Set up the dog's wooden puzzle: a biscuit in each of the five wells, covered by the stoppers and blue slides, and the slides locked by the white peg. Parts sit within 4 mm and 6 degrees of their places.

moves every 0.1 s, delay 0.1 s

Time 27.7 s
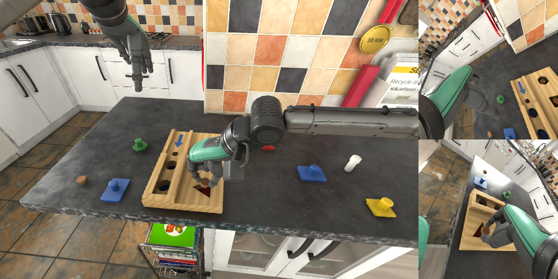C540 R498585318500600499409501542010t515530625i515563625m507545563r490542556l478542550e602530288 L461535354500600500509500400096t515512623i521394624m504394625r487393622l472396602e404527282

R499509503t501507498i501493498m500500501r500501501l501499501
R499511502i501494499m500500502r500500502l501499502
R500509500t501506499m500499503r500499502l501499502
R500505499t500505499i501494499m500499503r500499502l500499502
R500502500t500504499i501495499
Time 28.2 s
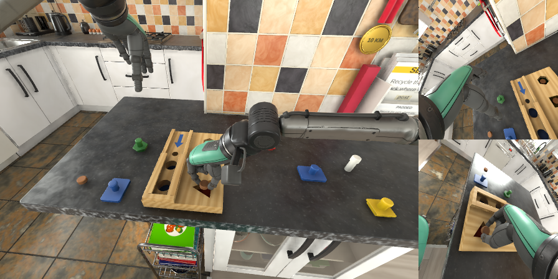C540 R498589318500600499409501542010t515530625i515564626m507544565r490542558l479541553e601532289 L461535354500600500509500400096t515512623i521394624m504394625r487393622l472396602e404527282

R500501500t500502500i500499500m500501499r500501500l500500499
Rt500500499i500501500m500500498r500501499
Rt500499500i499501500m500500498
Rt500498500i500502500m500500499r500500499
Rt500498500i500503500
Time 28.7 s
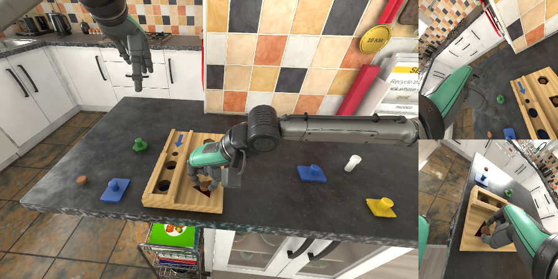C540 R498589318500600499409501542012t515528624i515566626m507544565r490543558l478541552e601532289 L461535354500600500509500400096t515512623i521394624m504394625r487393622l472396602e404527282

Rt500496500i500505500
Rt500497500
hold
hold
R500499500i500501499
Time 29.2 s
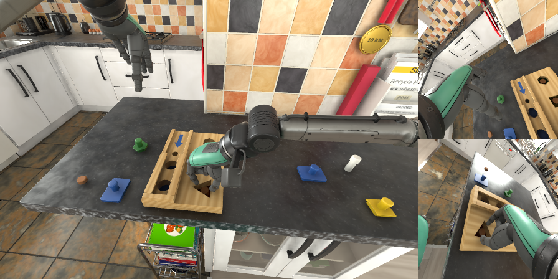C540 R498589318500600500409501542018t515525625i515570626m507544564r490542558l478541552e601532289 L461535354500600500509500400096t515512623i521394624m504394625r487393622l472396602e404527282

R500495500
R500490500m500500502r500499502l500500501
R500487499i500499500m500499506r500498503
R500488499m500500506r500498504l500499505
R500493499i500498500m499500506r500498504l500499504
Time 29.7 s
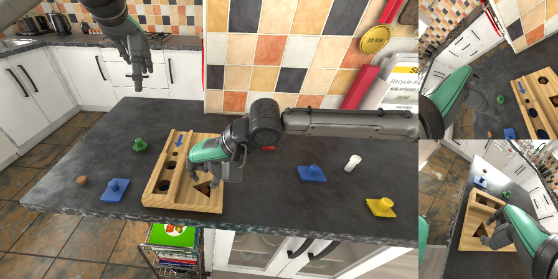C540 R498585318500600500409500542018t515524625i515570625m507543569r490541560l478540554e601530289 L461535354500600500509500400096t515512623i521394624m504394625r487393622l472396602e404527282

R500497500m499500504
Rr500500502l500500502
Rm500500502r500500502
R501499501t500497500i500502500l500500502
R505496504500502500500r500501502l501499502
R512492508500504500500t500498500
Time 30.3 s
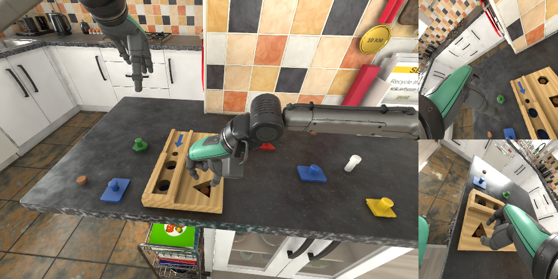C540 R498584319500600499410501543020t515522625i515571625m506543574r491540565l478540559e602530288 L461535354500600500509500400096t515512623i521394624m504394625r487393622l472396602e404527282

R526493516500509500500
R538496524500513500500
R546499530500515500500e522500477
R549501533500516500500e520499477
R550502533500517500500
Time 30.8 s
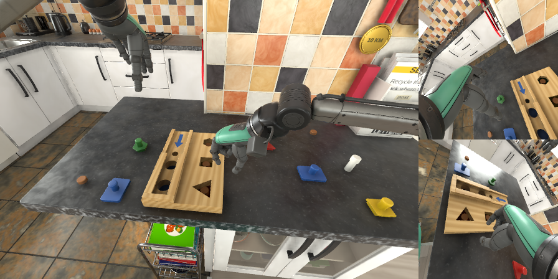C540 R517582331500600499421500561021t515522625i515572625m506543574r491541566l479539560e611530279 L461535354500600500509500400096t515512623i521394624m504394625r487393622l472396602e404527282

R550502533501517500500
R550502533501517500500
R550501533500517499500
R550501533500517499500
R549502533500517500500
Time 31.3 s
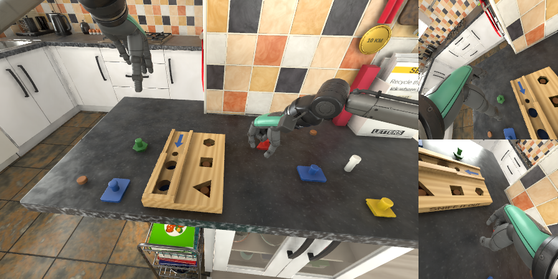C540 R542583348500600499443500582021t515522625i515572625m506543574r491541566l479539560e617532270 L461535354500600500509500400096t515512623i521394624m504394625r487393622l472396602e404527282

R549502533501517500500e503499495
R549502533501516500500e501498498
R550501533501517499500
R550501533500517499500
R550502532500517499500
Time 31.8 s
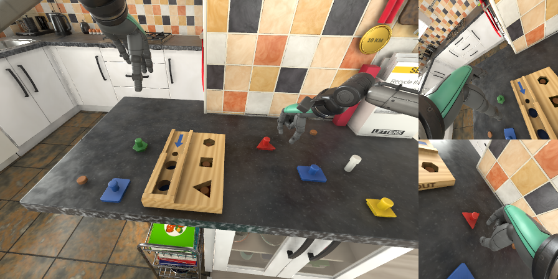C540 R568584365500600500470500595021t515522625i515572625m506543574r491541566l479539560e618532269 L461535354500600500509500400096t515512623i521394624m504394625r487393622l472396602e404527282

R549502533500517500500
R549502533501517500500
R549502533501516500500e491498514
R546502531501516499500
R541503528501514499500
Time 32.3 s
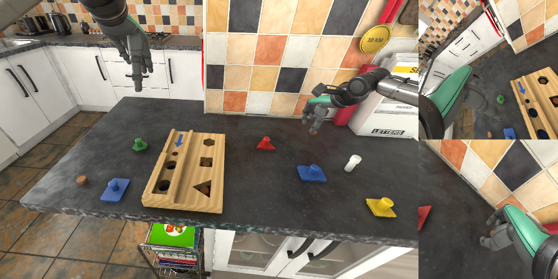C540 R593586381499600500498500600021t515522625i515572625m506543574r491541566l479539560e614531275 L461535354500600500509500400096t515512623i521394624m504394625r487393622l472396602e404527282

R528506520501510499500
R516508511501506500500
R506506504
R501503502
R499501501500500499500
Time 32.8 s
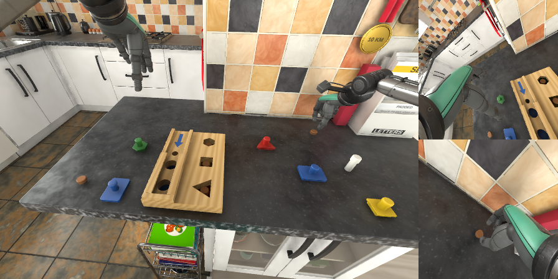C540 R602589387499600500508500600021t515522625i515572625m506543574r491541566l479539560e611533279 L461535354500600500509500400096t515512623i521394624m504394625r487393622l472396602e404527282

hold
hold
hold
R501504498
R501509497
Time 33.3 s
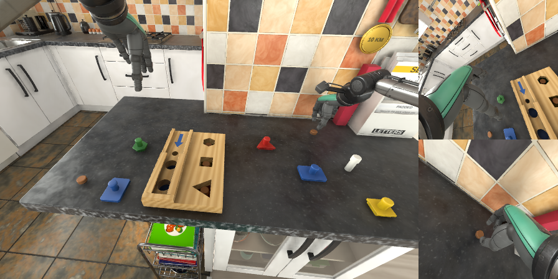C540 R602589387500600500508500600021t515522625i515572625m506543574r491541566l479539560e611533279 L461535354500600500509500400096t515512623i521394624m504394625r487393622l472396602e404527282

R501515497
R500517499t500503500i500498500
R500516499t500505499i500496499
R500512500t500502500i500498500
R500506500t500504500i500498500
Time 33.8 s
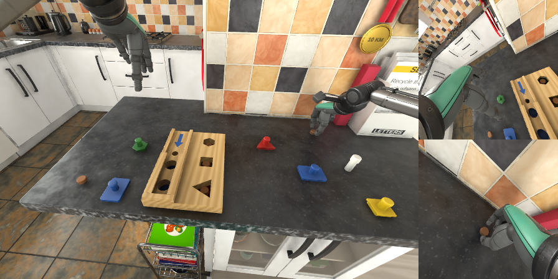C540 R602597386500600500508500600016t515525624i515569625m506543574r491541566l479539560e611535279 L461535354500600500509499400096t515512623i521394624m504394625r487393622l472396602e404527282

Rt501507499i501494499m500500498r499500498l500501498
Rt500499500i499500500m500500501r499500500l500501500
R500500499t500501500i500499500m500500501l500500501
Rr500500501l500499501
Rt500506499i500495499m500500499r500500499l500500499
Rt500501500i500499500m500501500r500500501l501500500
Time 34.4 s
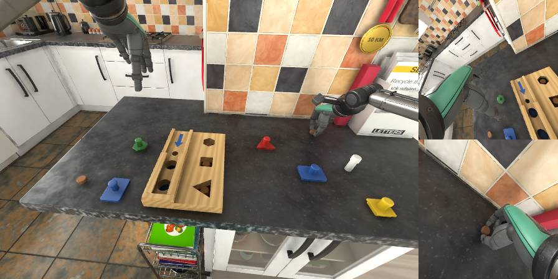C540 R602597386500600500508500600012t515528624i516567625m506543574r490540566l479539560e611536279 L461535354500600500509500400096t515512623i521394624m504394625r487393622l472396602e404527282

Rt500504500i500497500r500500501
Rt500502500i500498500
Rt501506499i501494499m500500497r500500497l500500498
Rt500504499i500496499
R500498500t500506499i500494499m500500497l500500497
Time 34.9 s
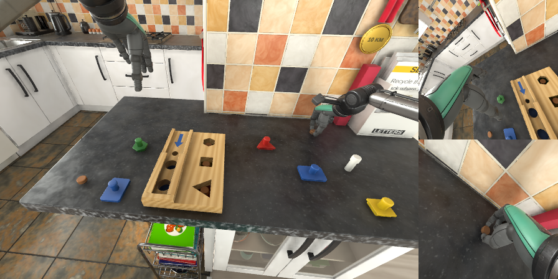C540 R602597386500600500508500600010t515530624i516566625m506544572r490540565l479539559e611536279 L461535354500600500509500400096t515512623i521394624m504394625r487393622l472396602e404527282

R499491500m500500497r500500497l501500497
R496483498i501494499m500500497
R485475492500499501500t500507498i501493498m500500497r500500497l501501498
R473472485500498501500m500500497r500501497l500501498e508487490
R460477479500497500500t501508498m500500497
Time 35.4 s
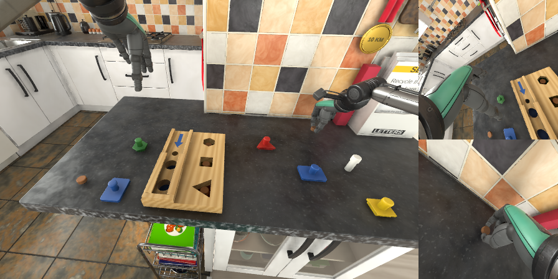C540 R598590384499600500508500600009t515531624i515565625m506544568r490540561l479540555e613533276 L461535354500600499509499400096t515512623i521394624m504394625r487393622l472396602e404527282

R452486475i501492498m500500497r500501498l500501498
R448493473499497500500t501509498r500501498
R448496473499497500500m500501498l500501498
R448497473499497500500r500501498
R448497473500497500500e497496504
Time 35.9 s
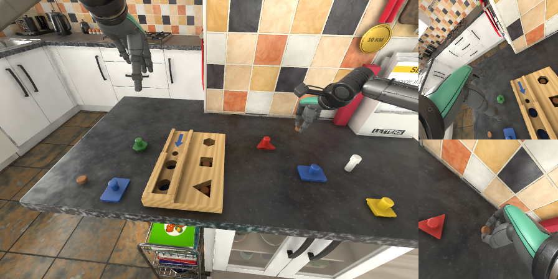C540 R573584372500600500503500600009t515531624i515565625m507545564r490542558l478541552e615531273 L461535354500600499509499400096t515512623i521394624m504394625r487393622l472396602e404527282

R447497473500496501500e496495505
R447497473499496501500e493494509
R448497473499497500500
R448497473499497500500m500500499r499501499
R448497473500497500500
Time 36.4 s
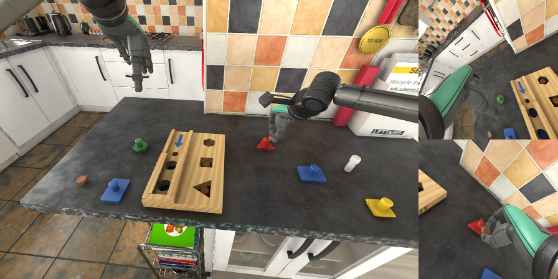C540 R547583358500600500497500600009t515531624i515565625m507545563r490542557l478542551e611529278 L461535354500600500509500400096t515512623i521394624m504394625r487393622l472396602e404527282

R448497474500497500500
R448497473500497500500e478494522
R448496473499497500500e475492523
R448496473499496500500e473493523
R448497473500496501500e469494523
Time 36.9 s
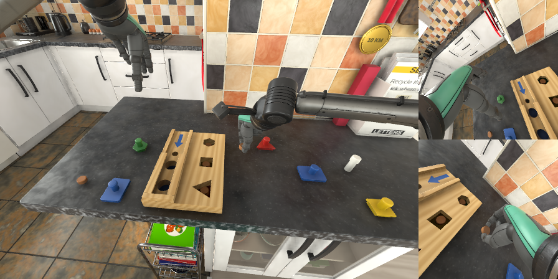C540 R520582345500600500492500600009t515531624i515565625m507545562r490543556l478542551e600526289 L461535354500600500509500400096t515512623i521394624m504394625r487393622l472396602e404527282

R448498473500497501500
R448496474500497500500
R448496473500497500500
R448497473500497500500e455495519
R448498473500497500500e453494516
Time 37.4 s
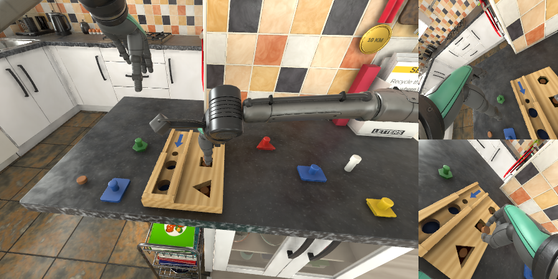C540 R494580331500600500487500599009t515531624i515565625m507545562r490543556l478542551e580524300 L461535354500600500509500400096t515512623i521394624m504394625r487393622l472396602e404527282

R450499475500497500500e452496513
R457502478500497501500
R468507483
R482509491
R494511497
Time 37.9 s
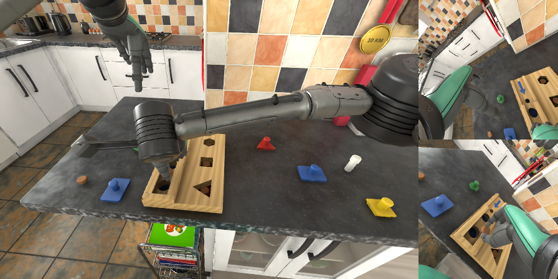C540 R472581320500600500482500598009t515531624i515565625m507545562r490543556l478542551e561525304 L461535354500600500509500400096t515512623i521394624m504394625r487393622l472396602e404527282

R500508499
R501504500
hold
R500500500
hold
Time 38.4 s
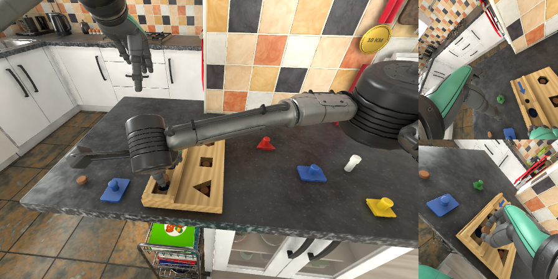C540 R472584320499600500482500598009t515531624i515565625m507545562r490543556l478542551e561526305 L461535354500600500509500400096t515512623i521394624m504394625r487393622l472396602e404527282

hold
R499504500t500507498i501493499m500500501
R498509500t500506499i501494499r500500501
R499511500t500505499i500495499m500499503r500499502l501499501
R500509500t501504499m500499503r500499503l501499502
R500506500i501496499m500499503l501499502
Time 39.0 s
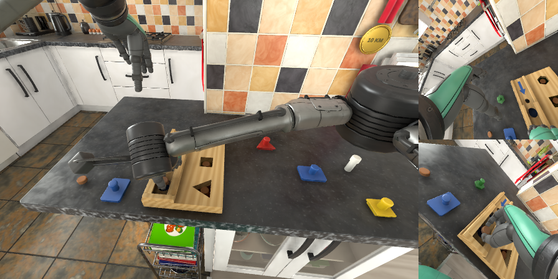C540 R471588320499600500482500598009t515531625i515566625m507544565r490542558l479541552e560528305 L461535354500600500509499400096t515512623i521394624m504394625r487393622l472396602e404527282

R500503500t501503499i501497499
Rt500501500i500499500m500500499r500500499l500500499
Rt499500500i499500500
Rt499499500i499501500
Rt500498500i500502500
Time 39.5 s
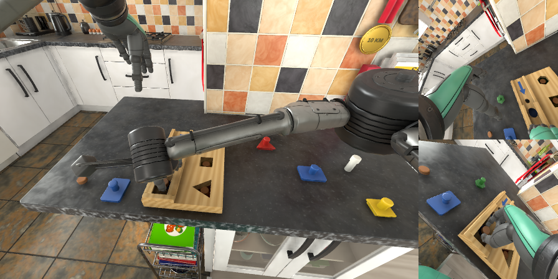C540 R471589320499600500482500598011t515530625i515567626m507544565r490542558l478541552e560528305 L461535354500600500509500400096t515512623i521394624m504394625r487393622l472396602e404527282

Rt500497500i500503500
Rt500496500i500503500
Rt500496500i500501500m500500504r500500502l500500502
Ri500499500m500500506r500499504
Rm500500506l501499505
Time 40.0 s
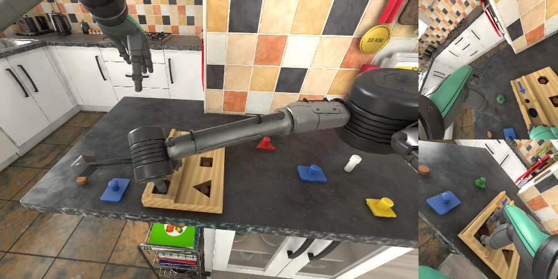C540 R471589320499600500482500598017t514525625i515570626m507544568r490541560l478540554e560528305 L461535354500600500509500400096t515512623i521394624m504394625r487393622l472396602e404527282

Rm500500505l500500503
R500495500r500500502l500500503
R500490499r500500502l500500502e499491499
R500487499m499500502r500500502e500490499
R500488499r500500502
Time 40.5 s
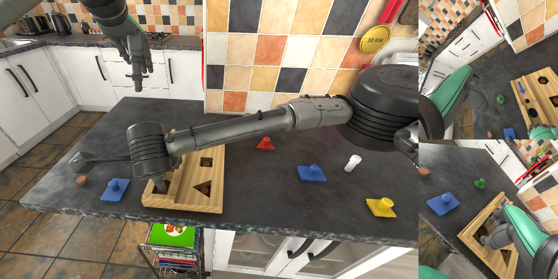C540 R471586320499600500482500598017t514525625i515569626m507543573r490540564l478540558e560526305 L461535354500600500509500400096t515512623i521394624m504394625r487393622l472396602e404527282

R500493500r500500502l501500501
Rr500500502
Rl500499501
Rl500499501
hold
Li499500500m500507500r500502500
Li497500500m500533494r500520501l501508504
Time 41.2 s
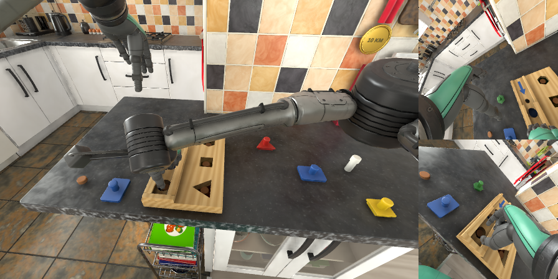C540 R471584320499600500482500598017t514525625i515569626m506543574r490540566l479539560e560525305 L461535354500600500509500400096t515512623i521394624m504394625r487393622l472396602e404527282

Li495500500m501556473r501552487l503537506
Li495500500m502551457r502563457l507561486
Lm502528460r502543447l506555457
Lr502515460l505527453
Lm501503491r501501486
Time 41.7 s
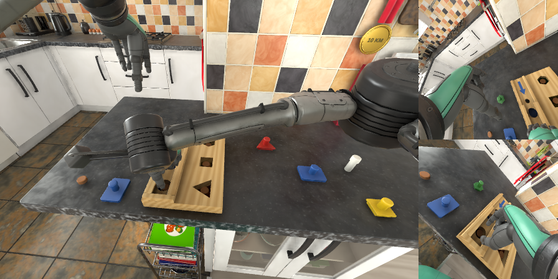C540 R471584320499600500482500598017t514525625i515569626m506543574r490540566l479539560e560525305 L461535354500600500509500400072t515512623i515395624m506455582r489460576l479462578e404527282

Lm500501495r500500498l500499493
Lr500500498l500500498
R501498500 L499501499t500497501i500509502r500499497l500500498
R506494501 L494506496t500491502i500514502m500500499
R513489502 L487513493t500489501i500516501
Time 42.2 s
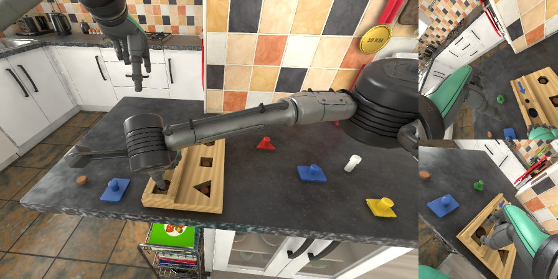C540 R471584320499600500482500598017t514525625i515569626m506543574r490540566l479539560e561525304 L461535354500600500509500400068t515511623i515400625m506457575r490460567l479461560e403528281

R527486504 L477523487t500489500i500512500
R539485506500500499500 L469530482t500490500i500511500
R549486508e550493486 L463536479t500489500i500512500
R552487509e554493481 L462537478t500487500i500512500
R554488509 L461538478t500489500i500506500
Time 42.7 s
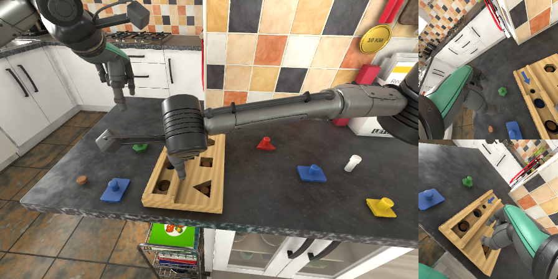C540 R489577323500600501482499598017t514525625i515569626m506543574r490540566l479539560e582522299 L446550346500600500509500400039t515493625i515421626m506457574r490460566l479461560e388537267

R554488509 L461539478t500490500i500505500
R554487509 L461539478500500501500t500495500i500501500
R554488509 L461539477t500499499i500507499m500500499r500500499
R554488509 L461538478t500500499i500502500m500499500
R553488509e536503461 L461538478500501500500t500499500i500501500
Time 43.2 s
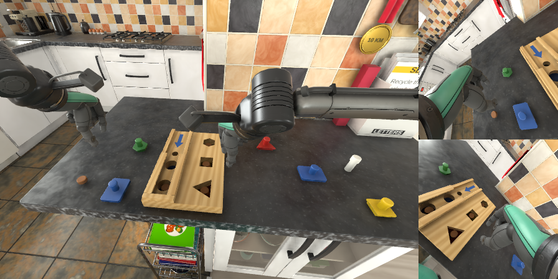C540 R517571328500600500482500598017t514525625i515569626m506543574r490540566l479539560e607524282 L427569335500600500509500400025t515483624i515429625m506457574r490460566l479461559e375540243

R550488508e531502461 L464537480t500494500i500504500m500500499
R545490507 L468534482t500498501i500499500m500500501
R534493506 L479526489t500498500i500502500m500501500
R522497504499500499500 L489518494t500499500i500498500m500500501
R510499503 L496510499
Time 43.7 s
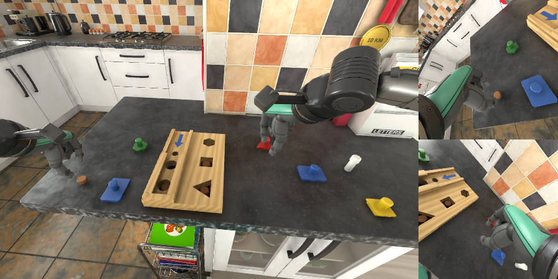C540 R538566331500600500482500598017t514525625i515569626m506543574r490540566l479539560e619526267 L412586327500600500509500400021t515480624i515430625m506457574r490460566l479461559e372537227

hold
R500500500 L499501500
hold
hold
hold
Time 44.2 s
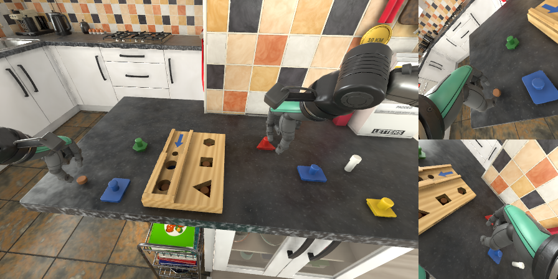C540 R540566332501600500482500598017t514525625i515569626m506543574r490540566l479539560e619526267 L411588326500600500509500400021t515478624i515429625m506456574r490460566l479461559e372537226

L500505501
L500510502
L500516502
L500517501t500498500i500502500
L500517500t500497500i500503500m500500499
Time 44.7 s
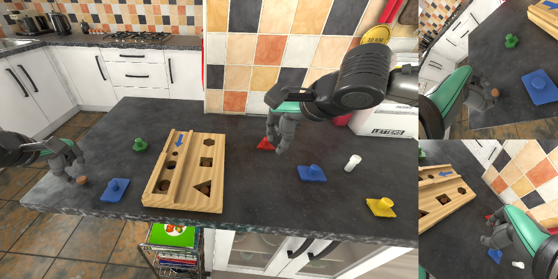C540 R540566332501600500482500598017t514525625i515569626m506543574r490540566l479539560e619526267 L411591327500600500509500400021t515478624i515429625m506456574r490460566l479461559e372538227

L501513500t500492499i500507499m500500497r500500498l501499498
L500508499t500499500i500501500m499500500r500500501l501500500
Lm500500501r500500501l500500501
L500499500
Lt499499500i499502500
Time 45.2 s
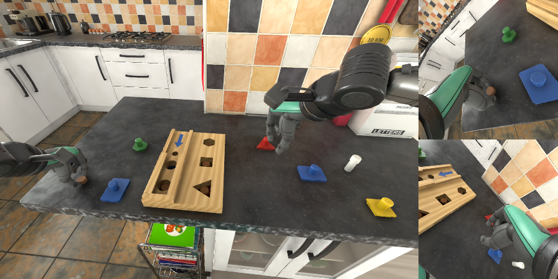C540 R540566332501600500482500598017t514525625i515569626m506543574r490540566l479539560e619526267 L411597327500600500509500400016t515475624i516431625m506457574r490460566l479461560e372539228

Lt499496500i499504500
Lt500496500i500505500
Lt500496500i500505500
Lt500496500i500505500
Lt500499499i500503499
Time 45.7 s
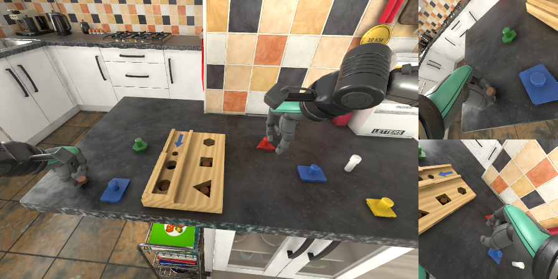C540 R540566332501600500482500598017t514525625i515569626m506543574r490540566l479539560e619526267 L411597327500600500509500400011t515472624i515436626m506457574r490460566l478461560e372539228

Lt501494499i501506498m500500498r500500498l501500498
Lt501492498i501508497m500500497r500500497
L500499500i501507498l501500497
L500491500t501491498i501508498m500500497r500500497l501500497
L503482500i501507498m500500497r500500497
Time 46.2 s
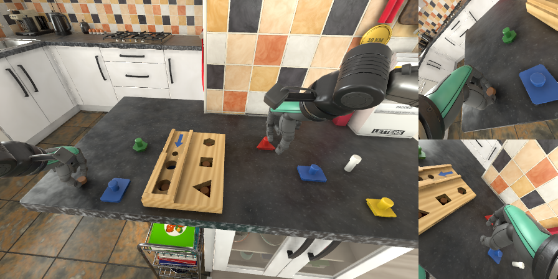C540 R540566332501600500482501598017t514525625i515569626m506543574r490540566l479539560e619526267 L411596327500600500509500400009t515471624i515437625m507456571r490460563l479461557e372539228

L516474502500502500500m500500497r500500497l501500497
L531471504499504500500
L545475507499505500500m500500497r500500497l500500498e505508530
L554482508500506500500e509510538
L558489508500507500500m500500497r500499497l500499498
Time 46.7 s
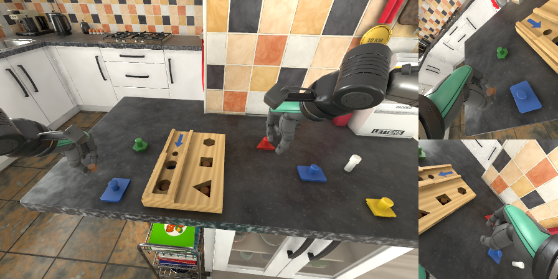C540 R540566332501600500482500598017t514525625i515569626m506543574r490540566l479539560e619527267 L425584329500600500503500400009t515471624i515437625m507456567r491460559l479461554e373540234

L559492508500507500500
L559493508500507500500m500500497l500499499
L559494508500507500500m500499498r499499499l500499499
L558495508500507499500e527508543
L557496508500507499500e530505541
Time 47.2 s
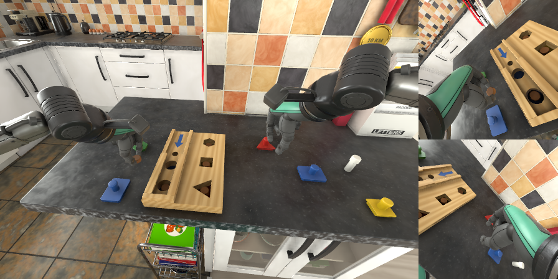C540 R540566332501600500482501598017t514525625i515569626m506543574r490540566l479539560e619526267 L457580333500600499490499401010t515471624i515437625m507455563r490459557l479459551e385548261

L548499507501506500500t500492498r500499499l500499499
L538503505501505500500
L521508502
L507510500
L500509499
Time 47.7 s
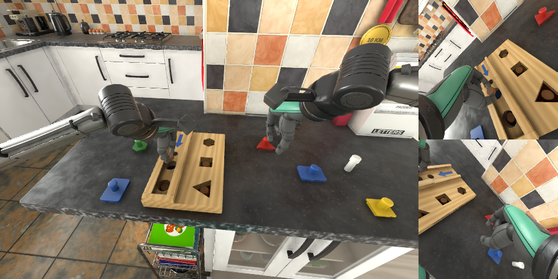C540 R540566332501600500482500598017t514525625i515569626m506543574r490540566l479539560e619526267 L473583336499600500483500401010t515471624i515437625m507455563r490458556l478458551e394551272

hold
L500501500
hold
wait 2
L499505501
L498509503t501494499i501505499r500499501l500500501
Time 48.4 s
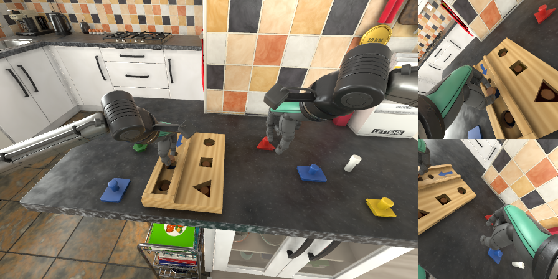C540 R540566332501600500482501598017t514525625i515569626m506543574r490540566l479539560e619527267 L473584336500600500483500401010t515471624i515437625m507455563r490458556l478458551e394552271

L498511502t501495499m500500501r500500501l500500502
L499509501t501496499i501504499m500500503r500500502l501501502
L500506500i500504499m500501503r500501502l501501502
L500503500t500497499i500503499m500500502
L500501500t500499500i500501500m500500499r500500499l500499500
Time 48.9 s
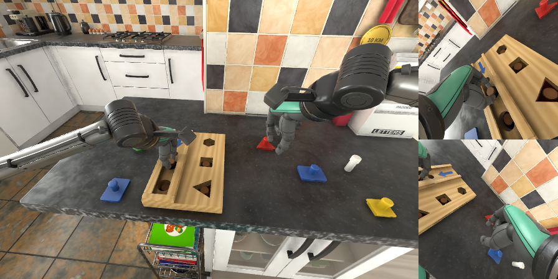C540 R540566332501600500482501598017t514525625i515569626m506543574r490540566l479539560e619526267 L473588337500600500483500401010t515471624i515436625m507456566r490458558l479459553e394553271

Lt500501500i500499500m500500498
Lt500501500i500499500m500500498
Lt500502500i500498500l500500499
Lt500502500i500498500
Lt500503500i500497500
